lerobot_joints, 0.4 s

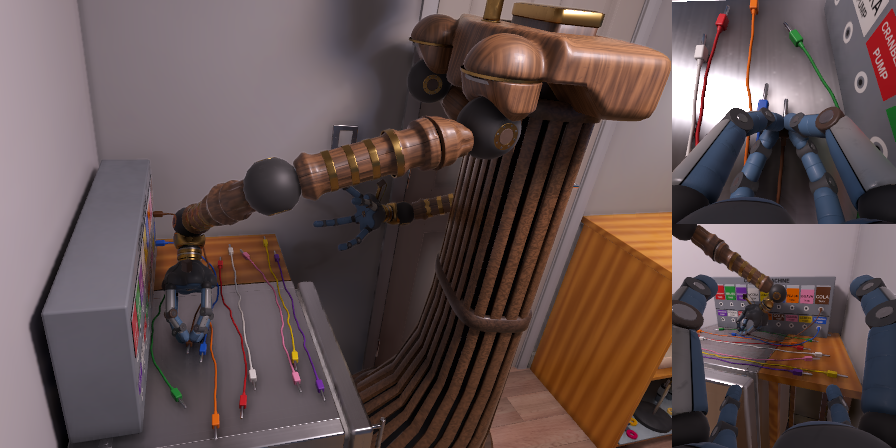R joints 5 -59 10 125 134 -52 3, 318 -181 155, 88 45 17, 44 -59 -68, 195, tips 0 -110 179, 109 0 179, 0 109 179, -109 0 179. L joints 16 77 -121 71 71 -100 -64, 688 257 24, -11 71 -69, 62 59 51, 8, tips 0 12 176, 11 0 175, 5 -16 178, -16 4 178. Torso joints 444. Base. Camera 485 1170 810, -11 -88 -45, -99 7 10
{"right_j1.pos": 4.8, "right_j2.pos": -59.3, "right_j3.pos": 9.7, "right_j4.pos": 125.4, "right_j5.pos": 134.3, "right_j6.pos": -51.8, "right_j7.pos": 3.2, "right_grip.pos": 100, "right_thumb_x.pos": 0.0, "right_thumb_y.pos": -109.6, "right_thumb_z.pos": 178.9, "right_index_x.pos": 109.4, "right_index_y.pos": 0.0, "right_index_z.pos": 179.0, "right_middle_x.pos": 0.0, "right_middle_y.pos": 109.4, "right_middle_z.pos": 179.0, "right_ring_x.pos": -109.4, "right_ring_y.pos": 0.0, "right_ring_z.pos": 179.0, "left_j1.pos": 16.4, "left_j2.pos": 77.2, "left_j3.pos": -121.2, "left_j4.pos": 70.7, "left_j5.pos": 70.8, "left_j6.pos": -100.0, "left_j7.pos": -63.7, "left_grip.pos": 4, "left_thumb_x.pos": 0.0, "left_thumb_y.pos": 11.6, "left_thumb_z.pos": 176.1, "left_index_x.pos": 11.1, "left_index_y.pos": -0.3, "left_index_z.pos": 175.3, "left_middle_x.pos": 4.7, "left_middle_y.pos": -16.0, "left_middle_z.pos": 177.9, "left_ring_x.pos": -16.3, "left_ring_y.pos": 4.5, "left_ring_z.pos": 177.8, "t1.pos": 443.6, "forward.pos": 0.0, "left.pos": 0.0, "turn_left.pos": 0.0}

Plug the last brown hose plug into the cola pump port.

{"right_j1.pos": 4.8, "right_j2.pos": -59.3, "right_j3.pos": 9.7, "right_j4.pos": 125.4, "right_j5.pos": 134.3, "right_j6.pos": -51.8, "right_j7.pos": 3.2, "right_grip.pos": 100, "right_thumb_x.pos": 0.0, "right_thumb_y.pos": -109.6, "right_thumb_z.pos": 178.9, "right_index_x.pos": 109.4, "right_index_y.pos": 0.0, "right_index_z.pos": 179.0, "right_middle_x.pos": 0.0, "right_middle_y.pos": 109.4, "right_middle_z.pos": 179.0, "right_ring_x.pos": -109.4, "right_ring_y.pos": 0.0, "right_ring_z.pos": 179.0, "left_j1.pos": 16.8, "left_j2.pos": 78.2, "left_j3.pos": -120.4, "left_j4.pos": 72.4, "left_j5.pos": 71.2, "left_j6.pos": -101.2, "left_j7.pos": -63.4, "left_grip.pos": 0, "left_thumb_x.pos": 0.0, "left_thumb_y.pos": 8.8, "left_thumb_z.pos": 174.7, "left_index_x.pos": 6.2, "left_index_y.pos": 0.1, "left_index_z.pos": 172.6, "left_middle_x.pos": 0.2, "left_middle_y.pos": -5.4, "left_middle_z.pos": 172.7, "left_ring_x.pos": -5.9, "left_ring_y.pos": 0.0, "left_ring_z.pos": 172.7, "t1.pos": 443.7, "forward.pos": 0.0, "left.pos": 0.0, "turn_left.pos": 0.0}
